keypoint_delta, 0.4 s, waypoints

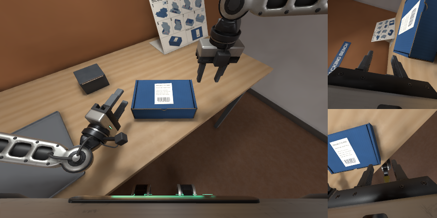R 150 290 332, 0 100 0, 100 0 1, 50. L -143 328 274, 33 0 94, 0 100 0, 51. Base. Head 0 55. Camera 477, 0 82 57, 100 0 0

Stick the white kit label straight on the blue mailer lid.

done
